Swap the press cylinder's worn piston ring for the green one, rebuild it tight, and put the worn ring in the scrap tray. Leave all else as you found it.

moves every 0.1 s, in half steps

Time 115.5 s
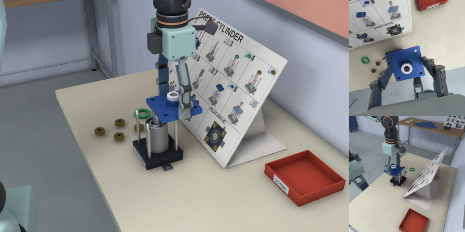C533 R500625447499600500544500410095e439531389

R558548425
R550568437
R540582450
R530594460
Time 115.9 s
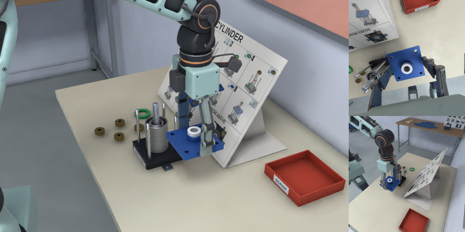C533 R511641434499600500544500410095e445533388

R521600473
R511596483500500500500
R506588491
R501568496
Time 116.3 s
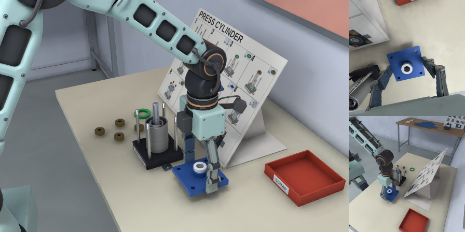C533 R513662431498600500544501410095e454538392

R500548500
R500530500
R500518500
R497508500
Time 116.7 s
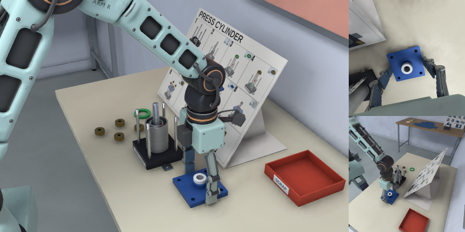C533 R513668431499600500544500410095e458540394

R499502501
hold
hold
R500502500500500500517
hold
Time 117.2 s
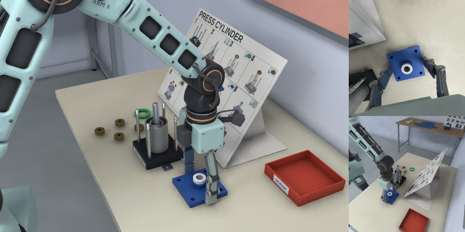C533 R513668431499600500544500410099e458540394

hold
hold
hold
hold
R500492500
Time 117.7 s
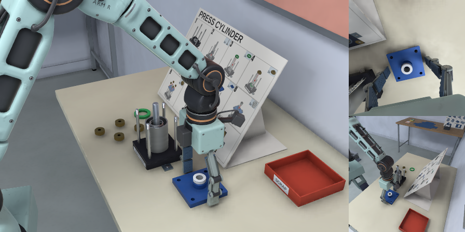C533 R513668431499600500544500410112e458540394

R500476500
R500452500
R500428500
R496408504500500500460
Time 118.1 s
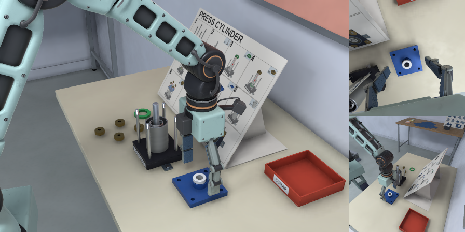C533 R513658431499600500544500410112e453537391

R489402512
R482400524
R475406534
R465416544
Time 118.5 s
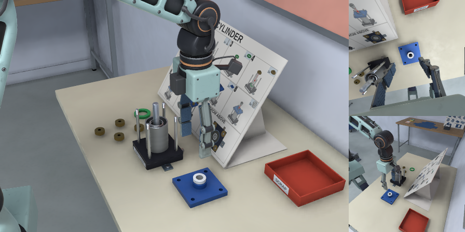C533 R510637435500600500544500410072e444532387

R457426556
R449442567
R443458576
R441480579
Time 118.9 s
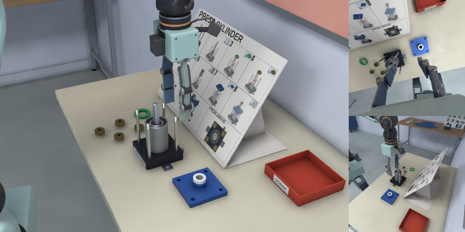C533 R499623449500600500544500410072e439531388

R442504575
R450528563
R468546542
R483564523
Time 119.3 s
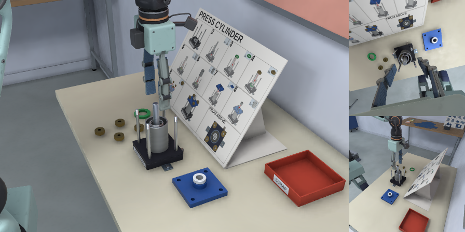C533 R488628462499600499544499410072e439533394

R494578509
R499576501e512510522
R501558499
R500538500
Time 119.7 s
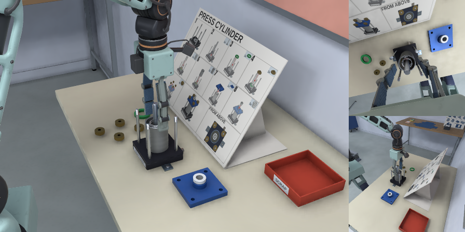C533 R487644463499600499544500410072e442535399

R500524500
R500514500
R500506500
hold
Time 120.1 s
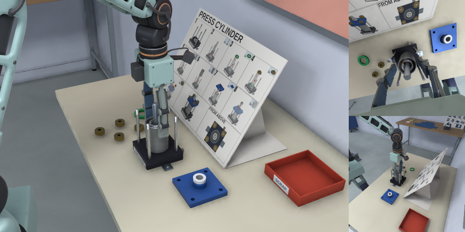C533 R487647463499600500544500410072e443536400

hold
R500500500500500500460
R500500500500500500460
R500500500500500500460
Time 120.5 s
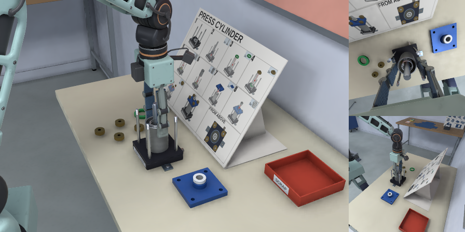C533 R487647463499600500544500410058e443536400

R500500500500500500460
R500500500500500500490
R500500500500500500490
R500496500500500500490
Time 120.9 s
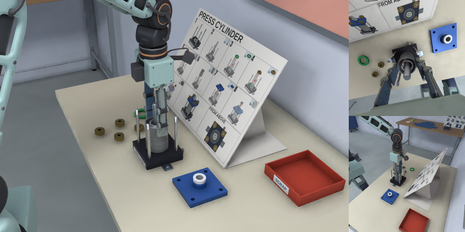C533 R487647463499600500544500410056e443536400

R500484500
R500464500
R500436500
R500414500
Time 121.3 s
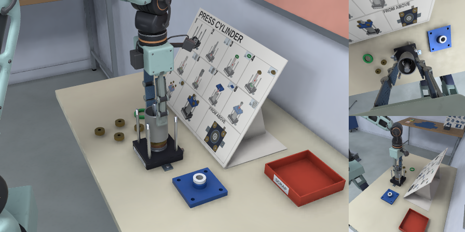C533 R487637463499600500544500410056e441534397

R500400500
R500398500
R500408500
R499422499
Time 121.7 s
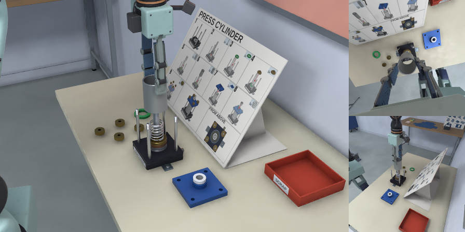C533 R487616463499600500544500410056e437532393

R484444496
R467462491
R443484484
R425504480
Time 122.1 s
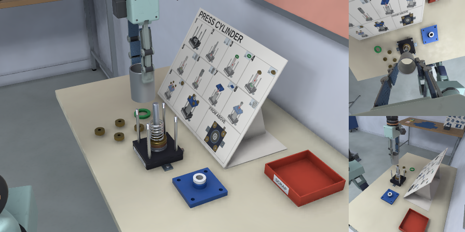C533 R481610461499600500544500410056e432530388

R422534480
R429562481
R447584485
R460596489
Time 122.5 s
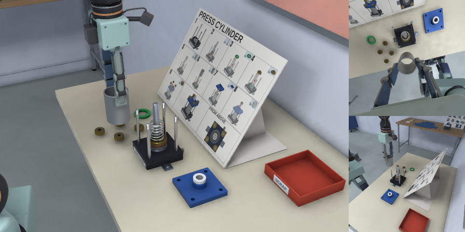C533 R464625457500600499544500410056e425528382

R476600493
R484600496
R491590497
R496576499
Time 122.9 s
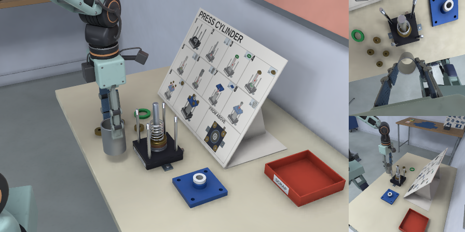C533 R461646456499600499544500410056e429529387

R497554500
R499538499
R500522500
R500514500
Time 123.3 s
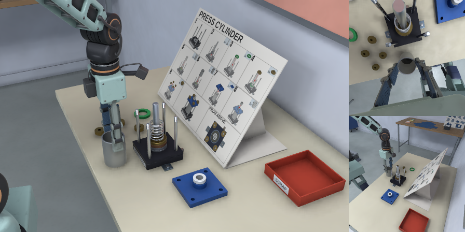C533 R461653456499600499544500410056e432530391

hold
hold
hold
R500502500500500500516
hold
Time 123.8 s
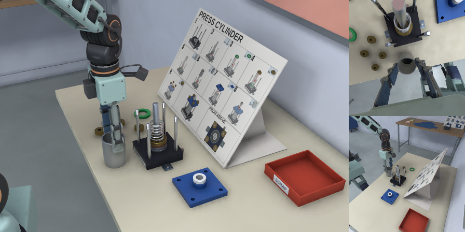C533 R461654456499600499544500410060e432530392

hold
hold
hold
hold
R500490500
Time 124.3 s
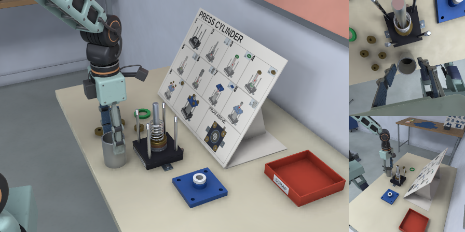C533 R461654456499600499544500410072e432530392

R500474500
R504450501500500500490
R511426503
R527416507
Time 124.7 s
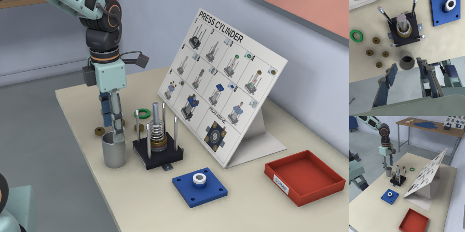C533 R462643456500600500544500410061e429529387

R550418512
R574428518
R588446524
R585474524
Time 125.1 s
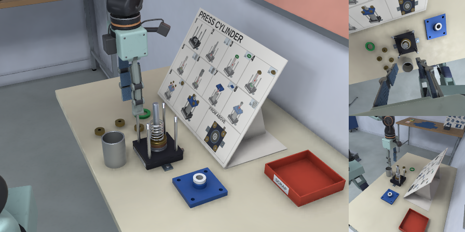C533 R476628460499600500544500410062e433530389

R571502519
R550532512
R524560507
R507580504
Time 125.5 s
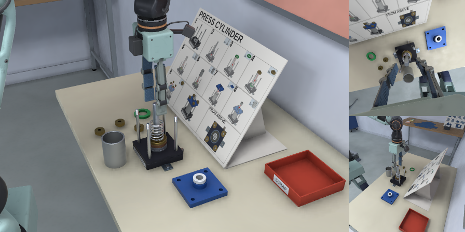C533 R487633463499600499544500410062e440533396

R500592500
R500586500
R500566500
R500542500
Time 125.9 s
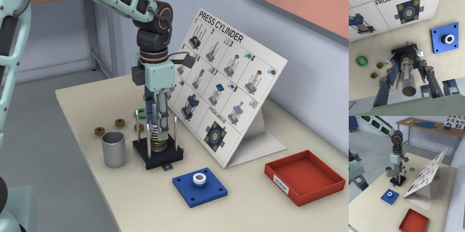C533 R487651463499600499544500410062e445537401

R499526499
R500516500
hold
hold
